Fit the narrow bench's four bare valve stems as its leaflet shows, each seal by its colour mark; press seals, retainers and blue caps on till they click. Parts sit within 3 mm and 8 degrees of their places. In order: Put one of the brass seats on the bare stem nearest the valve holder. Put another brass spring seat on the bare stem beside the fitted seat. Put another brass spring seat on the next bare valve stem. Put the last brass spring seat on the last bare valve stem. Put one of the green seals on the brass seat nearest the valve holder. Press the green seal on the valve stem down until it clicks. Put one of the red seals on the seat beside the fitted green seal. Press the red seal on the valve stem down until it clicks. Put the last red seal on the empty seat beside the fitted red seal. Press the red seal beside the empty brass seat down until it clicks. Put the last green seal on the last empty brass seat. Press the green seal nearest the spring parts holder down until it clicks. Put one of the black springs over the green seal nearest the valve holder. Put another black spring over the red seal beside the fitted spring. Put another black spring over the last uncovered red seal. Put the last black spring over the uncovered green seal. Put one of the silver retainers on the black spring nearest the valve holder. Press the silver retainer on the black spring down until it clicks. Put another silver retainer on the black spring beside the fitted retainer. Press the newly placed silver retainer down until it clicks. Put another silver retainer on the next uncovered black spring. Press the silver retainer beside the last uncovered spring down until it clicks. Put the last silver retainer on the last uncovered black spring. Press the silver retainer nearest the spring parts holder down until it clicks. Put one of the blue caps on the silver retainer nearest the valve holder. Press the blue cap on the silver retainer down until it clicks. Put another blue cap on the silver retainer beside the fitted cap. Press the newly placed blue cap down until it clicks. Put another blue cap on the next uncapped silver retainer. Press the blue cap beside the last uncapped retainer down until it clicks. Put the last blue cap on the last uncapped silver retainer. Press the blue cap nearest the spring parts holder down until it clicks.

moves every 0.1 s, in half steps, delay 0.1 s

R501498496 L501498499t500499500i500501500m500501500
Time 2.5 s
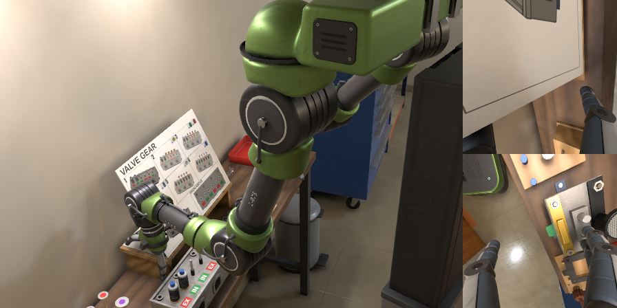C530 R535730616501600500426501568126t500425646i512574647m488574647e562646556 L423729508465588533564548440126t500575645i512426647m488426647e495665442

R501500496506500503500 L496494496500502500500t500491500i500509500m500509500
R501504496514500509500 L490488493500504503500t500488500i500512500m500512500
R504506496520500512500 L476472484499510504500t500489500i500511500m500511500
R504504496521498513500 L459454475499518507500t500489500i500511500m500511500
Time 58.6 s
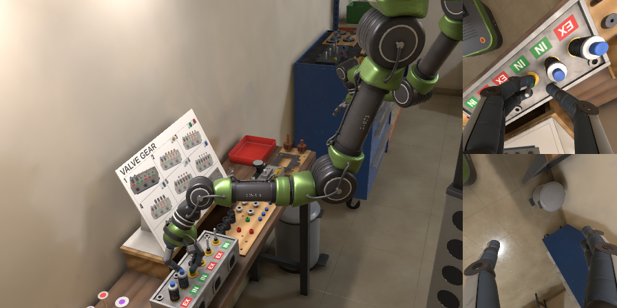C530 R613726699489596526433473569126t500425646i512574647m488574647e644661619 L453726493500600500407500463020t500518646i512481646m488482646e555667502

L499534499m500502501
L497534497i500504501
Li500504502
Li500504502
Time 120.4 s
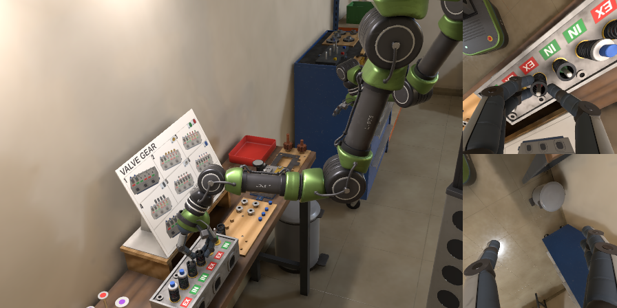C530 R613726699489596526433474569126t500425646i512574647m488574647e644661619 L462724505503600498407502462021t500520645i512482647m488482646e563669504

hold
L501496499
L501486499
L503472503
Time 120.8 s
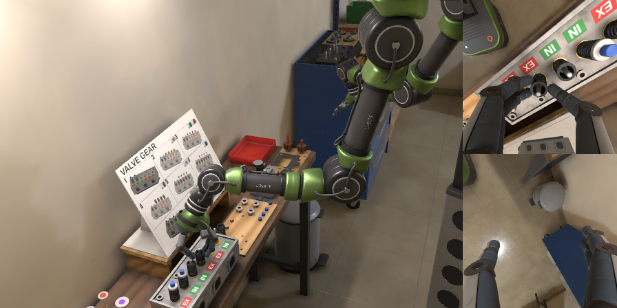C530 R613726699489596526433474569126t500425646i512574647m488574647e644661619 L462724505503600498407502462023t500521645i512481646m488481646e563669504

L506450511
L510440531
L517442562501496501500i500498500m500498500
L524458592t500501500
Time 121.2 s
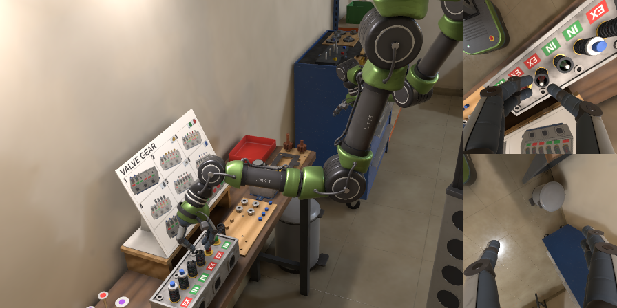C530 R613726699489596526433473569126t500425646i512574647m488574647e644661619 L462717507503600498408502462023t500521645i512481646m488481646e563669505

L530480615503492500500t500501501
L535500627503492500500
L535516630503492500500i500499500
L535528630503492500500t500501500
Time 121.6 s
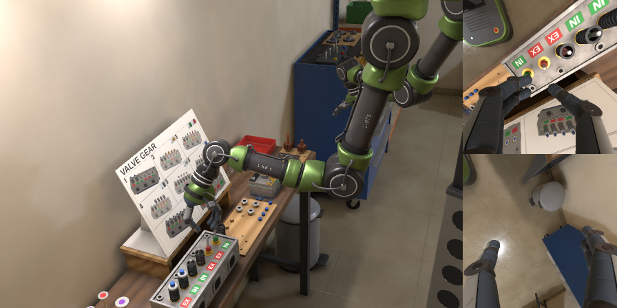C530 R613726699489596526433474569126t500425646i512574647m488574647e644661619 L466714525502600499409502459026t500522645i512479646m488479646e564669508

L535538627
L533550623503494500500
L530562615501494501500
L527574601501494501500
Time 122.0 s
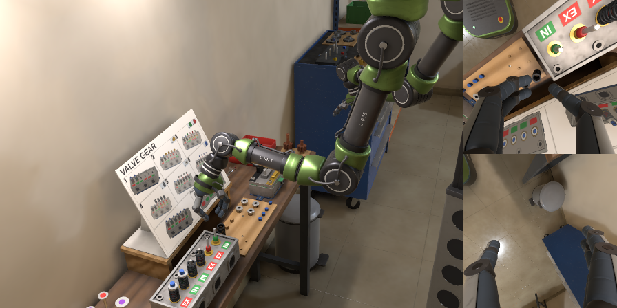C530 R613726699489596526433474569126t500425646i512574647m488574647e644661619 L471721545502600500411502455027t500523645i512479646m488479646e563669512

L519580574
L515578546501496499500
L509564522501498499500
L505544510
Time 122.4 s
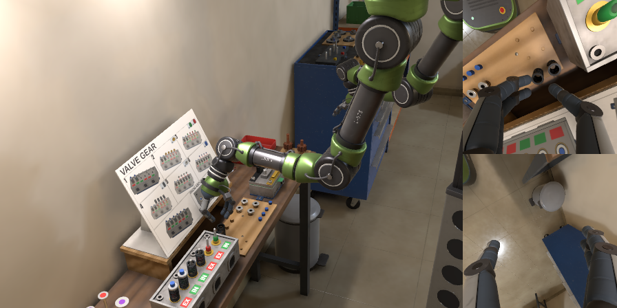C530 R613727699489596526433474569126t500425646i512574647m488574647e644661619 L474733557502600500412502453027t500523645i512478646m488479646e561668517

hold
hold
hold
hold
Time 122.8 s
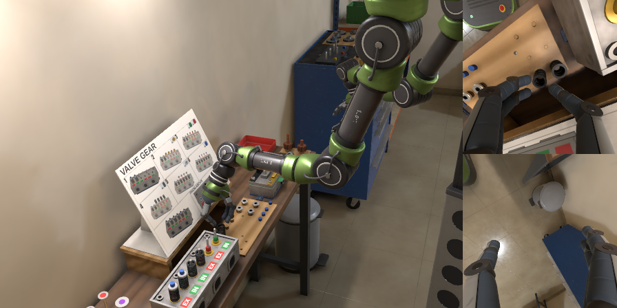C530 R613726699489596526433474569126t500425646i512574647m488574647e644661619 L475737558502600501412503453027t500523645i512478646m488479646e560667518

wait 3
L503504497
L503512497
L503522497
L501530499
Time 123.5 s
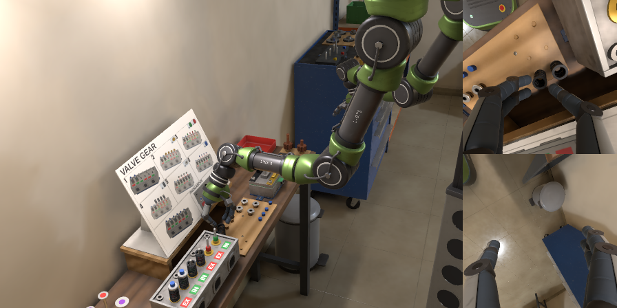C530 R613726699489596526433474569126t500425646i512574647m488574647e644661619 L475738557503600501412503453027t500523645i512478646m488479646e560667518

L500530497
L501526499
hold
hold
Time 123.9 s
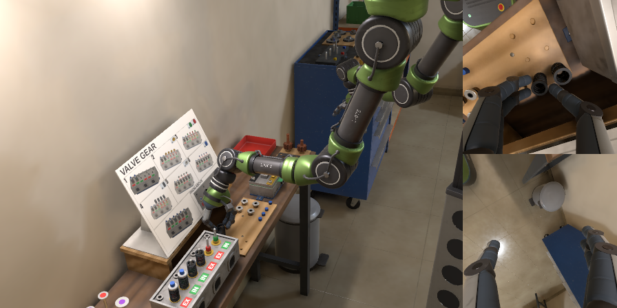C530 R613726699489596526433474569126t500425646i512574647m488574647e644661619 L475743557503600501412503453027t500523645i512478646m488479646e560667518

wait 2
Lt500496500i500504500m500503500
Li500505500m500504500
Lt500496500
Li500505500m500501500
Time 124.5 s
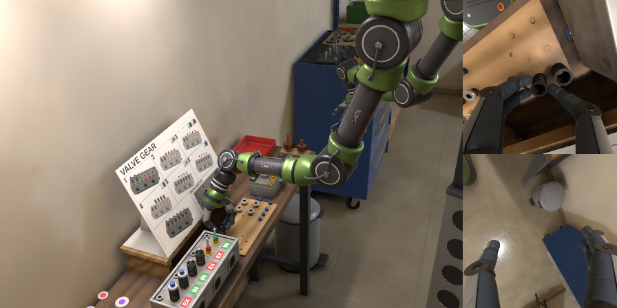C530 R613726699489596526433474569126t500425646i512574647m488574647e644661619 L475743557502600501412503453023t500520645i512481647m488481646e559667518

Lt500499500i500501500
Lt500495498i500504499m500504499
Lt500490496i500507497m500508498
Lm500507498
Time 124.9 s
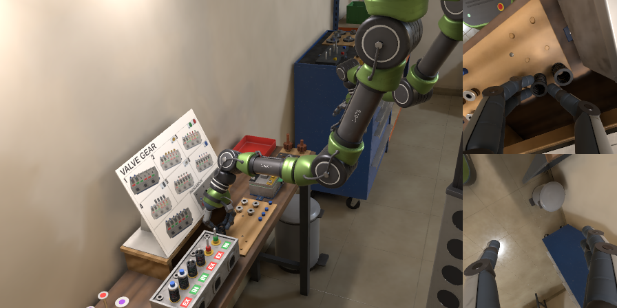C530 R613726699489596526433474569126t500425646i512574647m488574647e644661619 L475743557502600501412503453021t500520646i512483647m488481646e559667518

L500498497t500491497
L500488497
L500472497m500507498
L501446499
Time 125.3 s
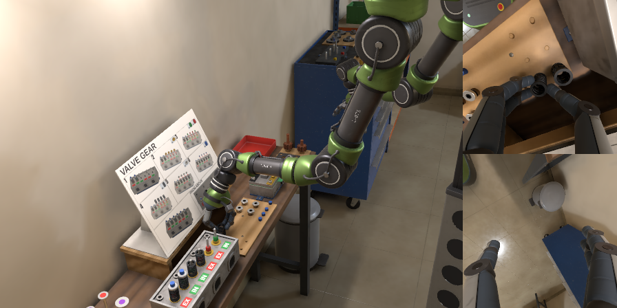C530 R613726699489596526433474569126t500425646i512574647m488574647e644661619 L475743557502600501412503453018t500518645i512483646m488482646e559667518

L501418496
L499392483i500507498
L496376463500502500500t500491497m500508497
L490376434501504499500t500490497i500508497
